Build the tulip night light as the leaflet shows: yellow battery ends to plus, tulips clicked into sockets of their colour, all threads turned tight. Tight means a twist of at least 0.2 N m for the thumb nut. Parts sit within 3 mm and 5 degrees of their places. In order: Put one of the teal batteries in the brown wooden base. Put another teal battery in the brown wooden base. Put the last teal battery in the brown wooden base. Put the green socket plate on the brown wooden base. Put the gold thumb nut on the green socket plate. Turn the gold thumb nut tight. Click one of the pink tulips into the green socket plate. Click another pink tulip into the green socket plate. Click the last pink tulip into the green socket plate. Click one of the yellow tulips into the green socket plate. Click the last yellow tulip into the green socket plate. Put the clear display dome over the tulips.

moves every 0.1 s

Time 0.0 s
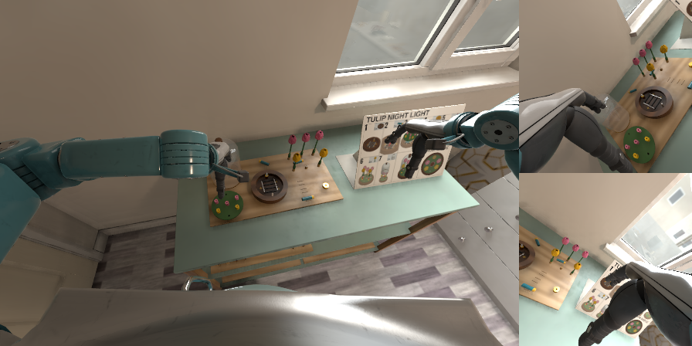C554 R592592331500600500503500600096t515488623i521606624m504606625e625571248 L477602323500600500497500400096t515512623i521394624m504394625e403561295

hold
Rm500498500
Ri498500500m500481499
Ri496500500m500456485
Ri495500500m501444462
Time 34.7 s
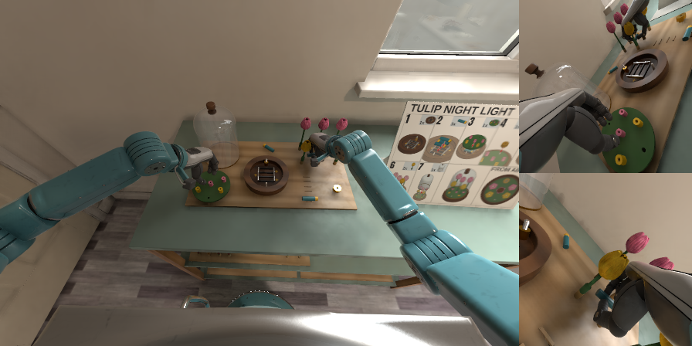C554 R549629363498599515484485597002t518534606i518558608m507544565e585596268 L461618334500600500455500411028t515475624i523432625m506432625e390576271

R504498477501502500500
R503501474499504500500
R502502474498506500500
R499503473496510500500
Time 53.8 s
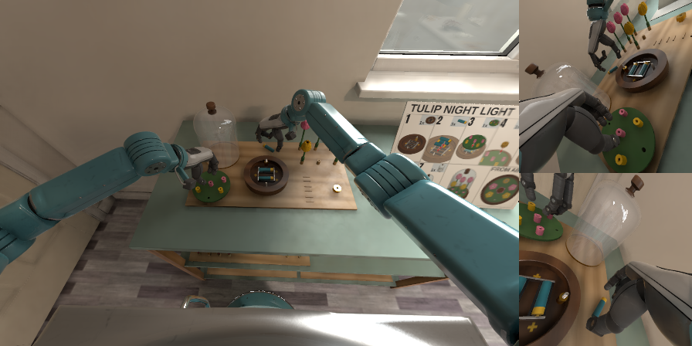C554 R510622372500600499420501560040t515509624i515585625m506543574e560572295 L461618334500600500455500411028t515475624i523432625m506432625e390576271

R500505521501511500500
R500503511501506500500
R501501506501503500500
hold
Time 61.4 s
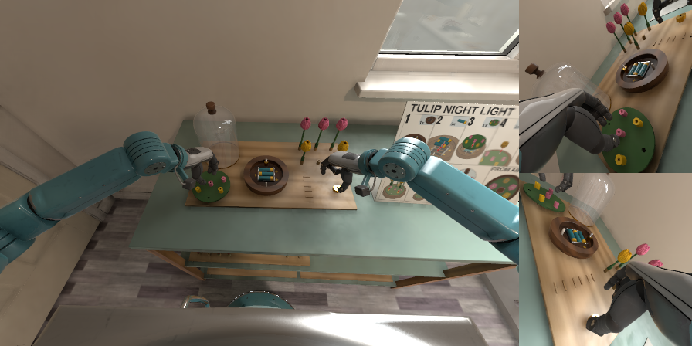C554 R559620330500600500456500590040t515509625i515584625m506544574e617577256 L461618334500600500455500411028t515475624i523432625m506432625e389576271

R527501494500516500500
hold
hold
R500500500
hold
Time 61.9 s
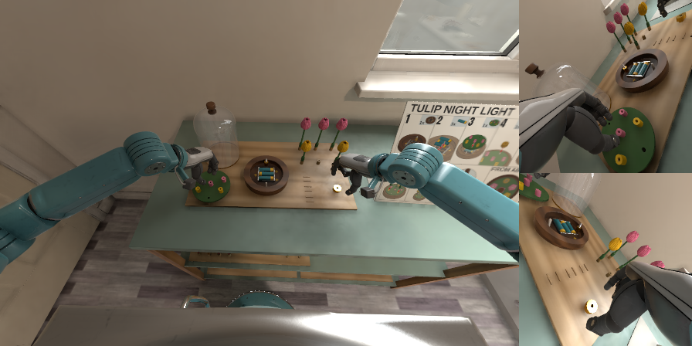C554 R564621329500600500465500594040t515509625i515584625m506544574e620576252 L461618334500600500455500411028t515475624i523432625m506432625e390576271

Ri500501500m500500501
Rt500495501i502507501m499501512
Rt500487501i505514501m499513534
Rt500482499i506517499m499544547
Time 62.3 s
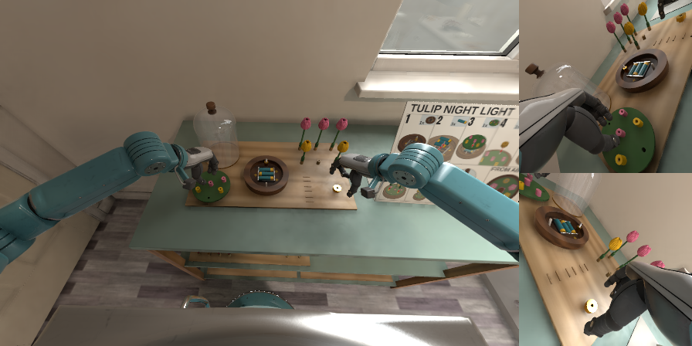C554 R564621329500600500465500594057t515500626i518595626m505548598e620576252 L461618334500600500455500411028t515475624i523432625m506432625e390576271

Rt501484497i507513498m501558537
Ri504508498m501548517
Rm501527502
hold
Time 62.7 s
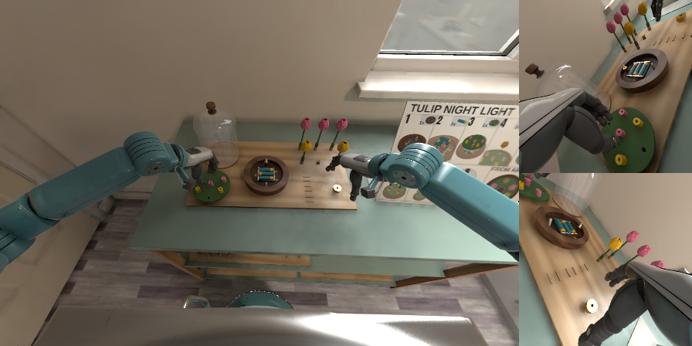C554 R564621329500600500465500594096t516488623i523606624m506604626e620576252 L461618334500600500455500411028t515475624i523432625m506432625e390576271

hold
hold
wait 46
L500502500
L500509500
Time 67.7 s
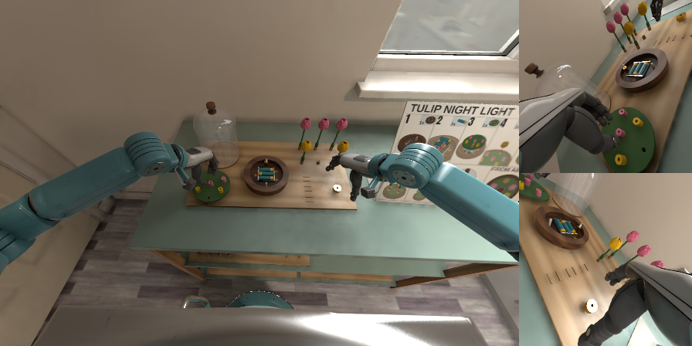C554 R564621329500600500465500594096t516488623i523606624m506607625e620576252 L461618334500600500455500411028t515475624i523432625m506432625e390576271

L500518500
L501521500
L501519500
L500511499
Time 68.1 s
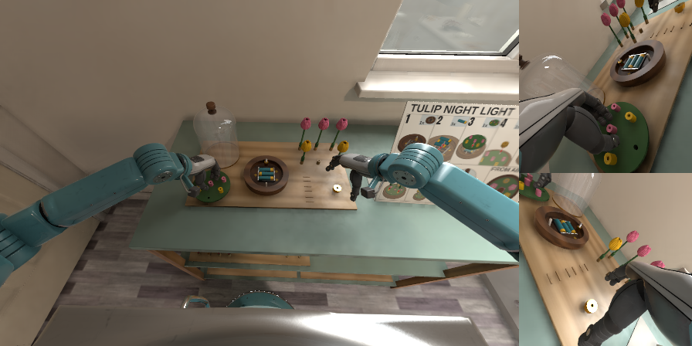C554 R564621329500600500465500594096t516488623i523606624m506607625e620576252 L461626334500600499455499411028t515475624i523432625m506432625e391579270

hold
L500500500
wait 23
Lt500494500i500505500m500505500
hold
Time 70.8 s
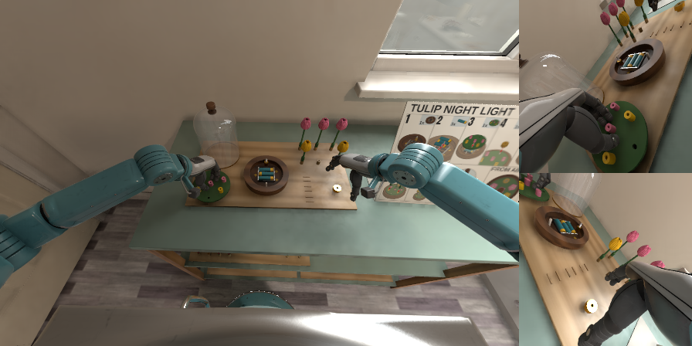C554 R564621329500600500465500594096t516488623i523606624m506607625e620576252 L461627334500600500455500411023t515472624i523434626m506434625e391579269

Li500505500m500505500
Lt500495500i500505500m500505500
Lt500496500i500505500m500505500
Lt500496500i500506500m500505500
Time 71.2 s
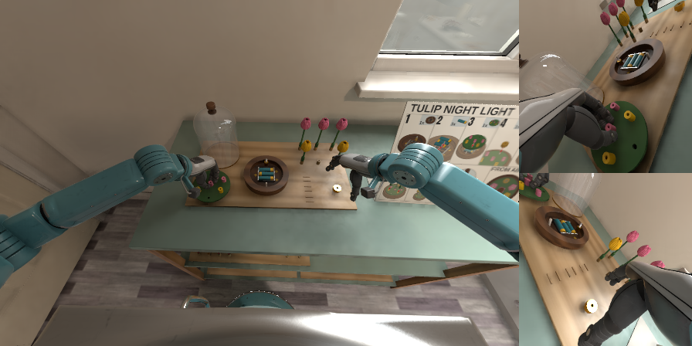C554 R564621329500600500465500594096t516488623i523606624m506607625e620576252 L461627334500600500455500411011t515467624i523441626m506441625e391579269

Lt500495500i500506500m500505500
Lt500495500i500506500m500505500
Lt500500499i500501500m500505500
Lt500496499i500503499m500501499
Lt501489497i499506498m500503498
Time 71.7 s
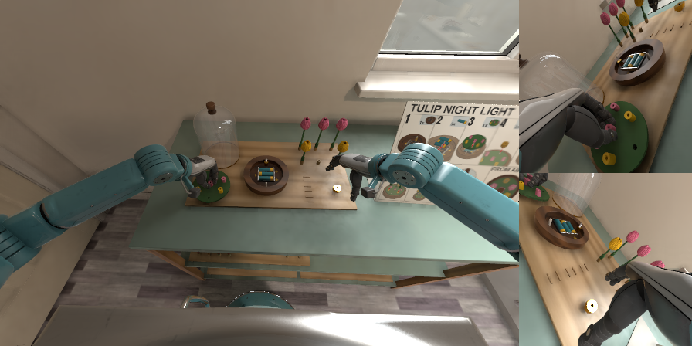C554 R564621329500600500465500594096t516488623i523606624m506607625e620576252 L461627334500600500455500411007t515466625i524444626m506445626e391579269

Lt501486496i499507497m500504497
L500493500
L500481500i498507497m500506497
L504474501i498507498
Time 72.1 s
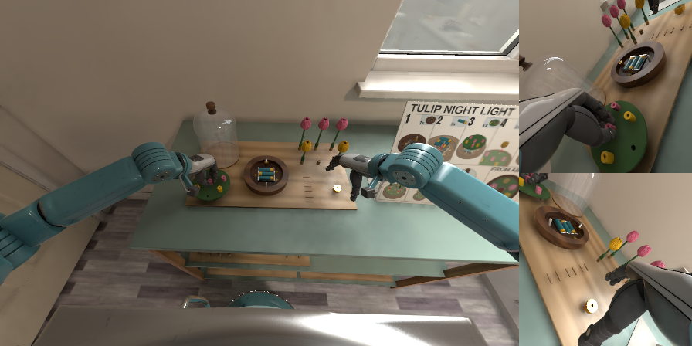C554 R564621329500600500465500594096t516488623i523606624m506607625e620576252 L461623334500600500455500411004t515463624i525445625m506444625e390578270

L513477502
L528485505t502487496
L544492508t502486495i498508497m499507497
L554496510t502484495i498509497
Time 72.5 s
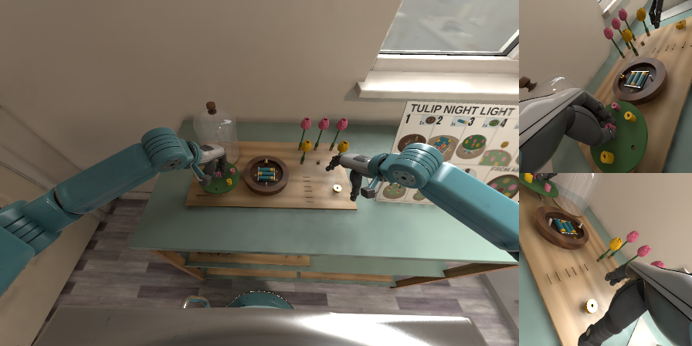C554 R564621329500600500465500594096t516488623i523606624m506607625e620576252 L472616336500600500455500411004t515463624i524445626m506444625e399580278

L557497512t502483494m499508496
L556497513i497509496e549503526
L554497514e549499523
L546498513e542498517
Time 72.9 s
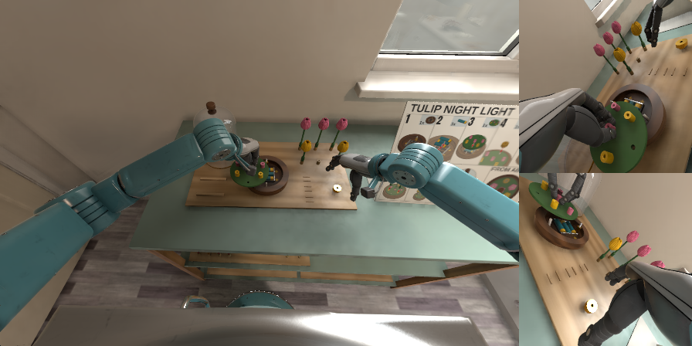C554 R564621329500600500465500594096t516488623i523606624m506607625e620576252 L496615341500600499455499411003t515463624i524445626m506445625e420582289

L534500509
L520500505
L510500503
L504500502t502489497i499508498m500505498
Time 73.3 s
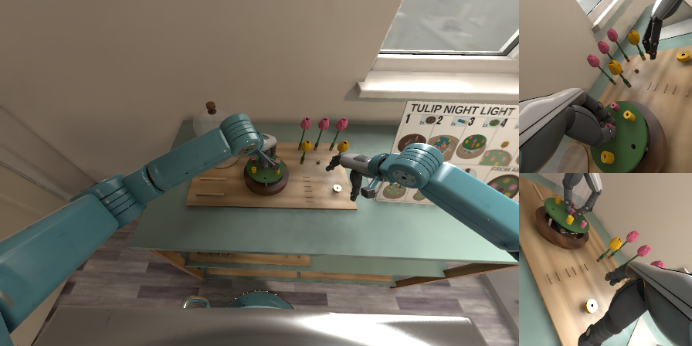C554 R564620329500600500465500594096t516488623i523606624m506607625e620576252 L506615343500600499455499411003t515463624i524444626m506445625e430581292

hold
L500500500t502489496i498508497
hold
hold
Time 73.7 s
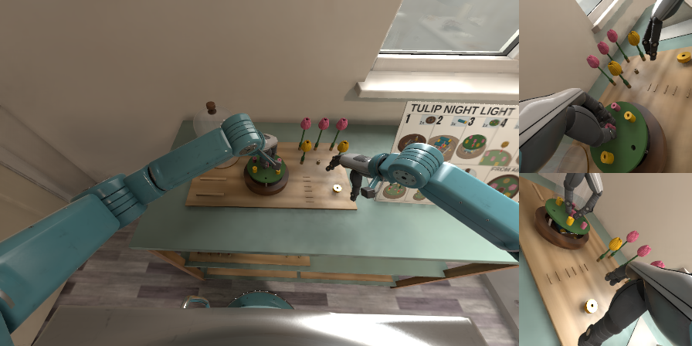C554 R564620329500600500465500594096t516488623i523606624m506607625e620576252 L507615344500600500455500411004t515464624i524445626m506445625e430581292

hold
hold
hold
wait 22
Rt499506502i500495501m500498500 L500503499502498498500
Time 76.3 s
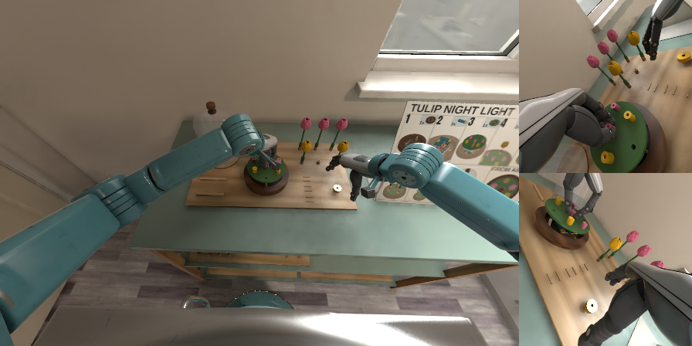C554 R564620329500600500465500594096t516488623i523606624m506607625e620576252 L507615344500600500455500410004t515464624i524445626m506445625e430581292

Rt499514502i500489501m500492500 L500506499504497497500
Rt500517501i500485501m500488500 L500508498
Rt500513500i501488500m500488500 L500507499
Rt500510500i501488500m500488500 L500508500
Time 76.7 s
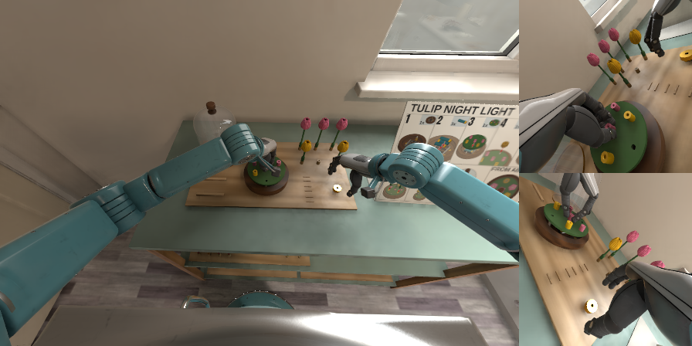C554 R564620329500600500465500594074t515504624i523591625m506595625e620576252 L507618343503600503458504410004t515464624i524445626m506445625e429584289

Rt500511500i500488500m500488500 L500508500
Rt500513500i500488500m500488500 L500507500
Rt500510500i500494500m500488500 L500506500
Rt500503500i500495500m500490500 L500505500
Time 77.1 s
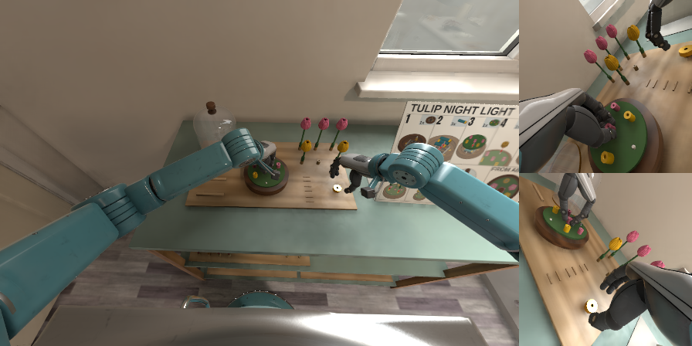C554 R564620329500600500465500594046t515518624i524578625m506579625e620576252 L506621343503600503457504410004t515464624i524445626m506445625e429585289

Rt500502500i500497500m500495500
Rt500502500
Rt501517497i499491499m500493498
Rt500502500i500498500m500499500
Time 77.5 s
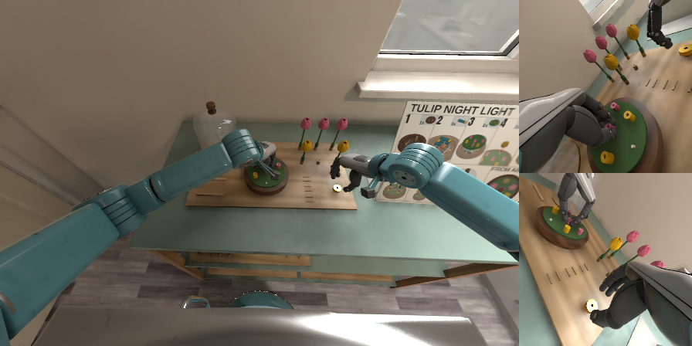C554 R564620329500600500465500594031t516526624i523571625m506572624e620576252 L506622344503600503458504410004t515463624i524445626m506445625e429585288

Rt500498500i500501500
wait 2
Rt500498500
hold
L500501500t501491498i499506498m500504498
Lt500497499i500502499m500501499
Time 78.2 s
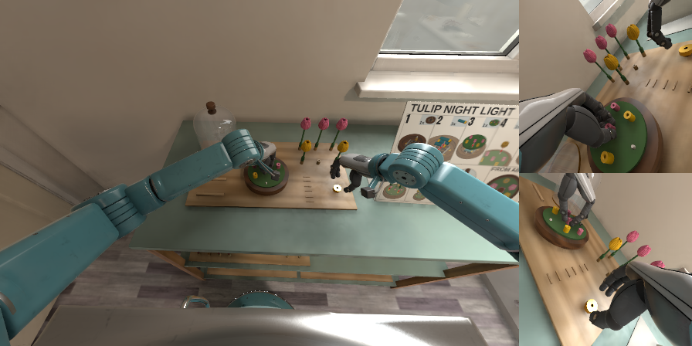C554 R564620329500600500465500594040t515519624i524574625m506574625e620576252 L506622343503600503458504410004t515463624i524445626m506445625e429585288

Lt500501500i500499500m500499500
Lt500501500i500498500m500499500
Lt500502500i499498500m500498500
Lt500503500i499498500m500497500
Lt500506500i500493500m500493500
Lt500510500i500491500m500492500
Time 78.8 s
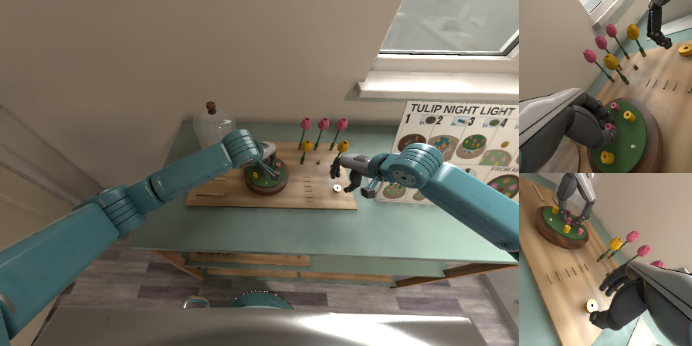C554 R564620329500600500465500594040t515519624i524574625m506574625e620576252 L506622344503600503458504410013t515467624i524439626m506439625e429585288

Lt500510500i500494500
Lt501509500
R500502500 L500499500t501507500
R500509500 L500489500
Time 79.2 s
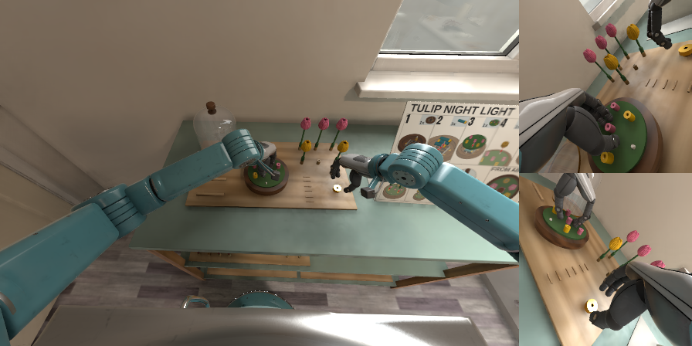C554 R564621329500600500465500594040t515519624i524574625m506574625e620576252 L506621343502600503458504410027t516476624i524434626m506434625e429585288

R500518500 L499480498502500499500t500501501m501500500
R500520500 L496480492509500496500t500496501
R500519500 L492486484517501492500t499494501
R499511500500500500500 L488491476524501489500
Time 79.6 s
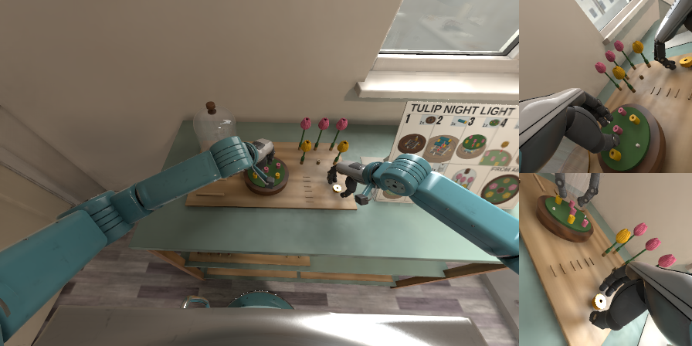C554 R564629329500600500465500594040t515519624i524574625m506574625e619578250 L504614340511597520458523412024t515473625i524434626m507434625e423586285

L487494473526501488500e463521460
L490496477523501490500e471517463
L493497483517501493500
L497499491509501496500
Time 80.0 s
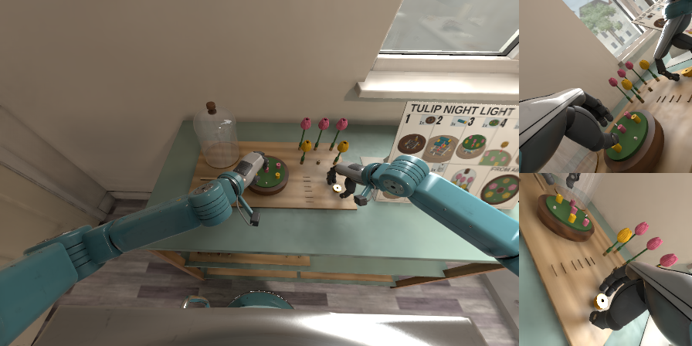C554 R564629329500600500465500594040t515519624i524574625m506574625e618579250 L501611332523585547462552423023t515472625i524434626m507434625e411594271

L499500497
hold
hold
Lt505498500i501496500
Lt528486496i502475500m500488503
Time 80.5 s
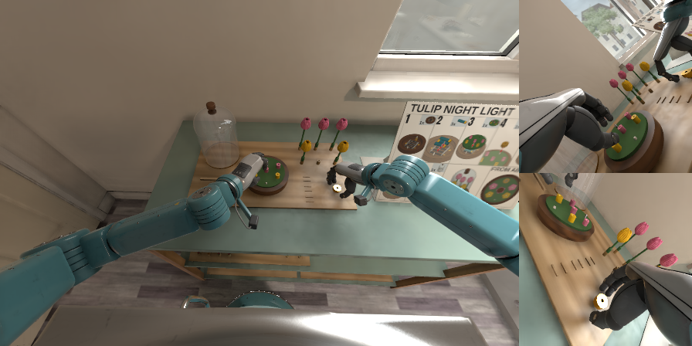C554 R564629329500600500465500594040t515519624i524574625m506574625e619579250 L501611332524585547462553424023t518471625i524432626m507434625e410595269

Lt547467484i503452494m500455503
Lt546450468i502433475m499436493
Lt521443457i501449474m497431476
Lt498453462i500473481m497457477
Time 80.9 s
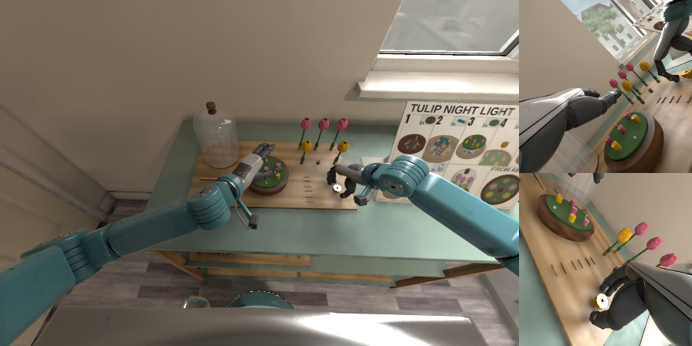C554 R564629329500600500465500594040t515519624i524574625m506574625e619579250 L501611332524585547462553424038t570416589i527364605m505362615e410595269

Lt488472476m498480486
Lt492490491i498502502m500497497
Lt497506505i494520516m499523514
Lt495521513i490551526m499570516
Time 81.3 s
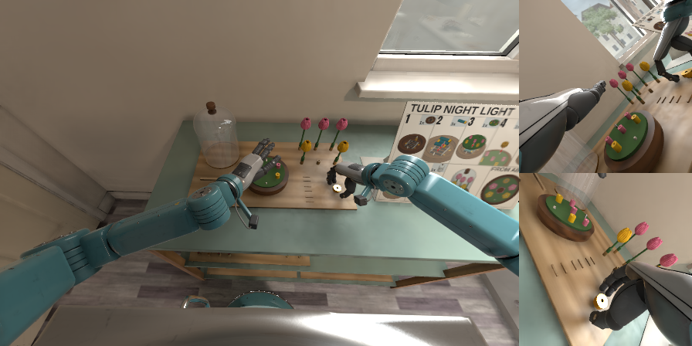C554 R564629329500600500465500594040t515519624i524574625m506574625e619579250 L501611332524585547462553424018t558401578i523371611m504365617e410595269

Lt484535514i493579520m501597482
Lt471543504i497570508m503578455
Lt471538495i500544497m503537453
Lt479525494i501516497
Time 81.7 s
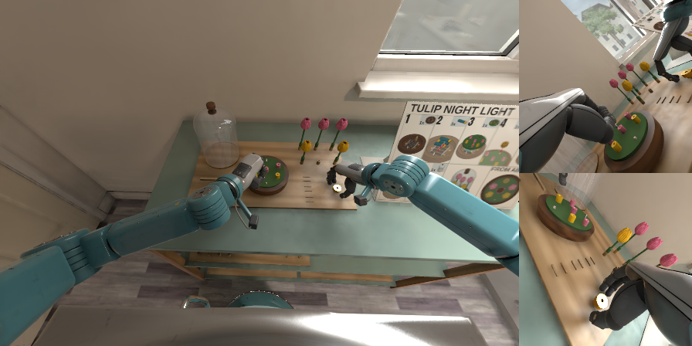C554 R564629329500600500465500594040t515519624i524574625m506574625e619579250 L501611332524585547462553424000t530447585i517449625m506456579e410595269

Lt490511496i500506498m500501492
Lt495503497
Rt500505500i500495500m500495500 Lt497502499i500502500
Lt498502498
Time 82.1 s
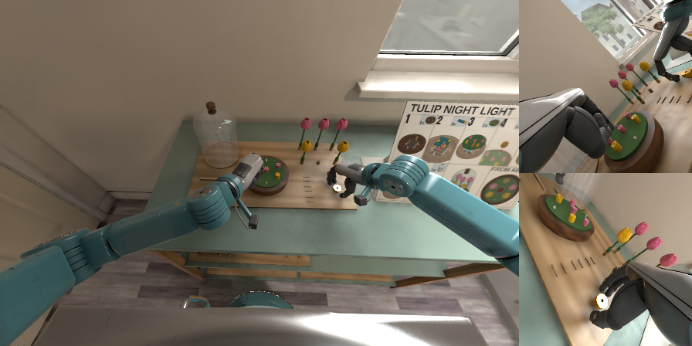C554 R564629329500600500465500594036t515521624i524572625m506572625e619579250 L501611332524585547462553424000t522454581i517451625m506457574e410595269

Ri500495500 Lt499502499i500501500
Rt500504500i500495500m500495500
Rt500503500i500495500m500495500
Rt500503500i500495500m500495500
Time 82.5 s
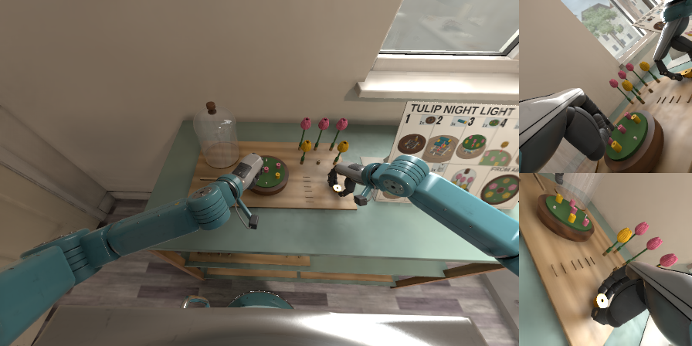C554 R564629329500600500465500594025t515526624i524566625m506566625e619579250 L501611332524585547462553424000t521456581i517452624m506457574e410595269

Rt500504500i500495500m501495500
Rt500504500i500495500m501495500
Rt500504500i500495500m500495500
Rt500503499i500498499m500499499
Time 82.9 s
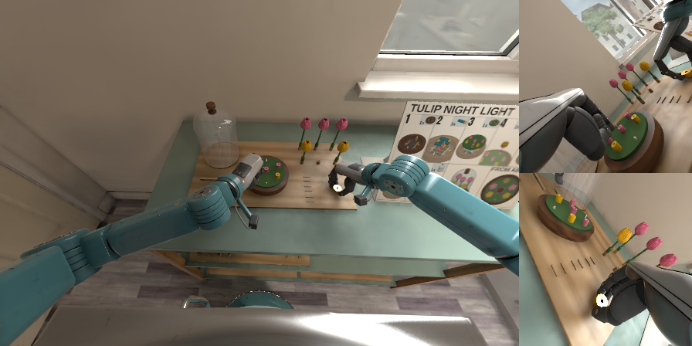C554 R564629329500600500465500594020t515527625i524562626m507562626e619579250 L501611332524585547462553424000t521456581i517452624m506457574e410595269

Rt501509498i499496499m499497498
Rt501515496i499494498m500495497
R500493500t501516495m500493497
R500481500t501516495i498491497m500492497
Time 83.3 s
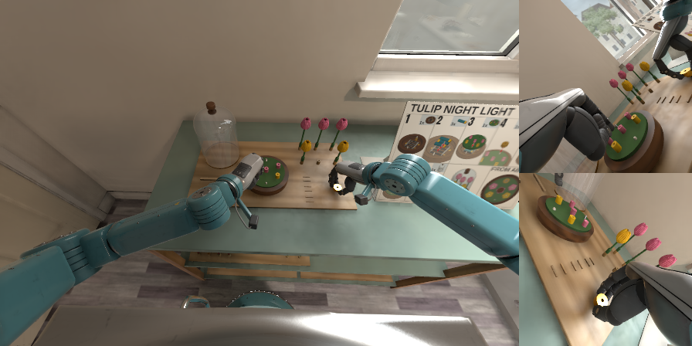C554 R564627329500600500465500594017t515530624i524562626m507562625e619579250 L501611332524585547462553424000t521456581i517452624m506457574e410595269

R493474503500497500500t502515496i498491497
R481477509500492500500
R466483515499487500500
R455486520499482500500
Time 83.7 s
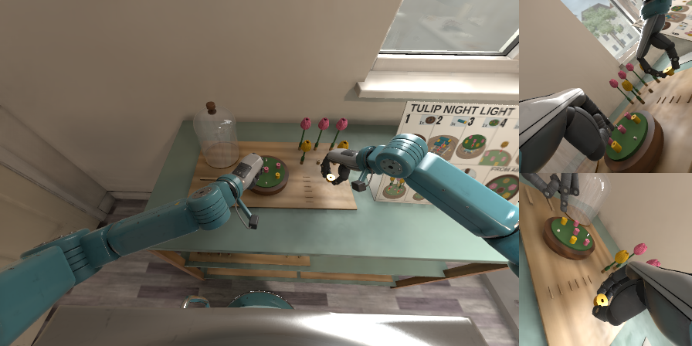C554 R556619333500600500455500589017t515529624i524562625m507562625e616578258 L501611332524585547462553424000t521456581i517452624m506457574e410595269

R448487523500478500500
R447488524501477500500
R446489525500477500500
R446492525500477501500
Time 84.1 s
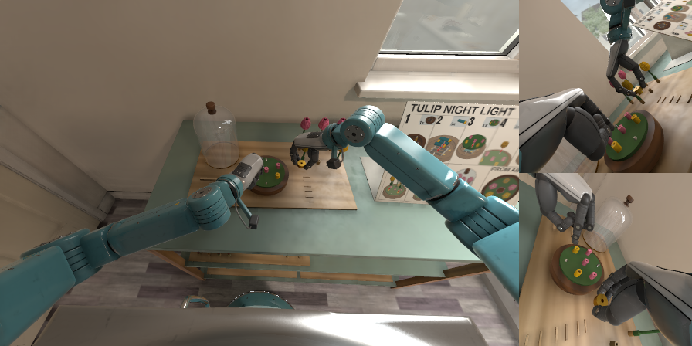C554 R534614343501600499429501570017t515529624i524562625m507562625e600579276 L501611332524585547462553424000t521456581i517452624m506457574e410595269

R447497524500477501500
R449504523501478500500
R456507519501482500500
R467507513501487500500
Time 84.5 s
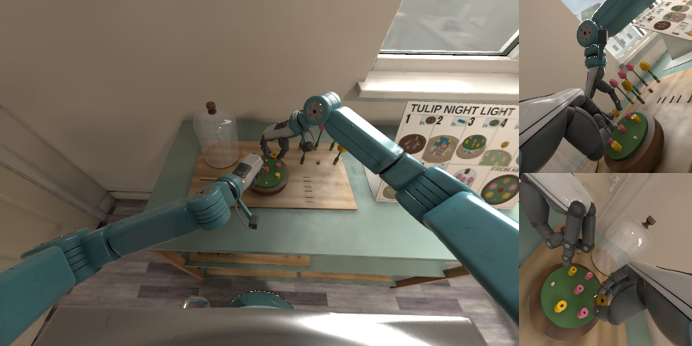C554 R511615353500600499409501542017t515529624i524562625m507562625e580575290 L501612332524585547462553424000t521456581i517452624m506457574e410595269

R480505508501492500500
R490503505500496501500
R496502503500498501500
hold
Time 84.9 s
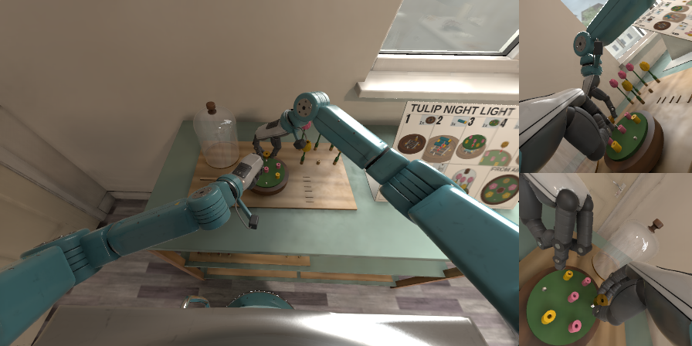C554 R507617355500600499407500537017t515529624i524562625m507562625e573574292 L501611332524585547462553424000t521456581i517452624m506457574e410595269

hold
hold
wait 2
R500503500 L500509500
R500505500 L500518500
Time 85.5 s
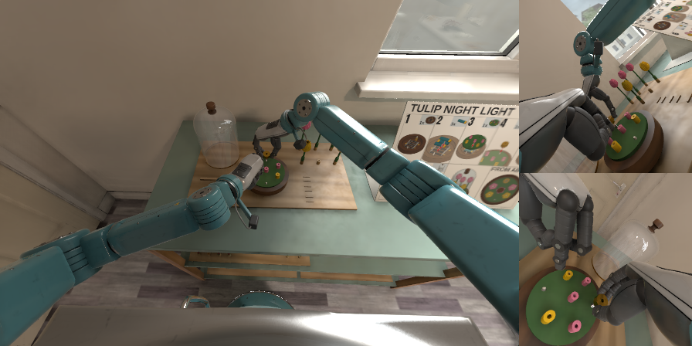C554 R507617355500600500407500537017t515529624i524562625m507562625e573574292 L501612332524585547462553424000t521456581i517452624m506457574e410595269

R500506499499500501500 L500521500
R500505499 L500518499
R500505500500500500500 L500512499
R500505500 L500507500
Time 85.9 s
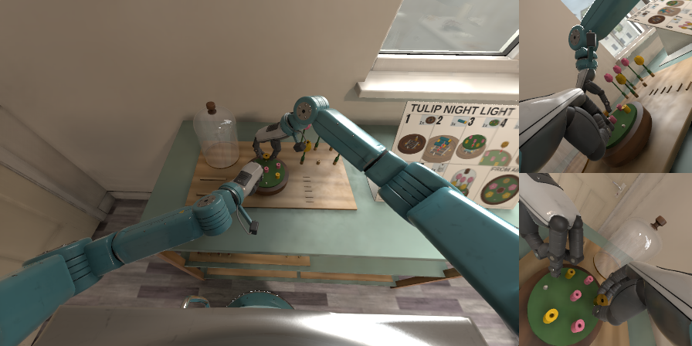C554 R507619355499600499407499537017t515529624i524562625m507562625e572575292 L501620332524585547462553424000t521456581i517452624m506457574e411597266

hold
hold
hold
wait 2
R500500500500506500500 L500505500
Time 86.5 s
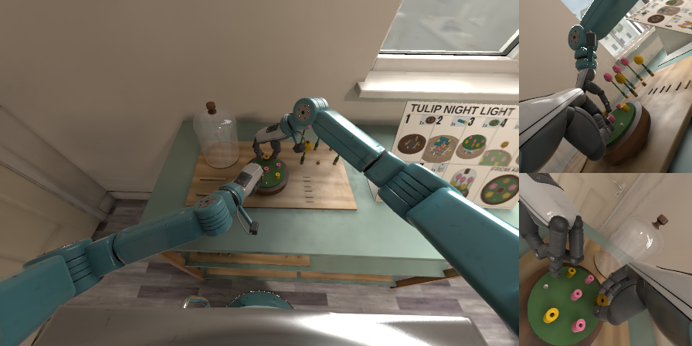C554 R507620355499600499407500538017t515529624i524562625m507562625e572575292 L501621332524585547462553424000t521456581i517452624m506457574e411597265

R500500500500513499500 L500510500
R500500500501524499500 L500512500
R501500500501533499500 L500511500
R501500500500541500500 Le500501499
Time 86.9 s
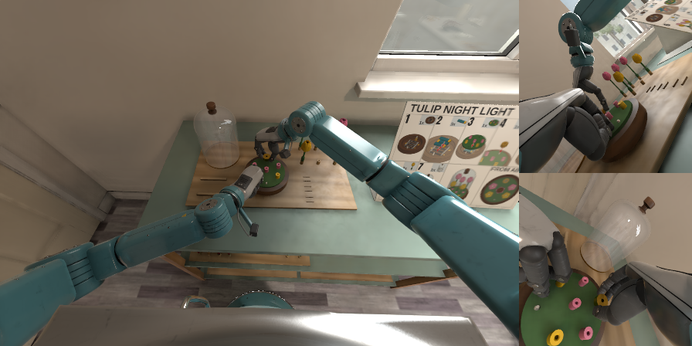C554 R507620355501600500423500564017t515529624i524562625m507562625e575578289 L501623332524584548462554425000t521456581i517452625m506457574e411598264

R500500500500545500500 L499509500
R500500500500547500500
R500500500500548500500
R500500500500548500500
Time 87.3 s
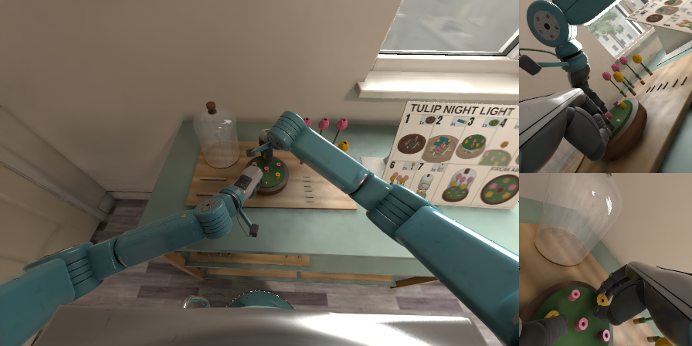C554 R507620355500600500480500598017t515530624i524562625m507562625e568584286 L501623332525584548462554425000t521456581i517451625m506457574e411598264

R500500500500547500500
R499500500500547499500t504515495e459494504
R499500500499546499500e463482511
R499500500500539499500e470477513 L500509501i500502499
